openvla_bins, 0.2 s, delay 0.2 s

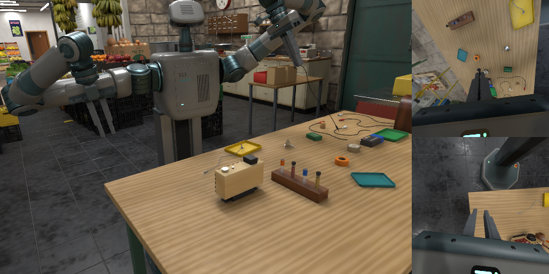R -308 -19 870, 15 85 50, 91 -32 28, 20. L 340 -274 1025, 43 89 15, -37 3 93, 3. Base. Camera 479, -4 -94 -34

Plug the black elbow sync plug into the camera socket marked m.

128 128 128 128 128 128 40 128 128 128 128 128 128 0 128 102 122
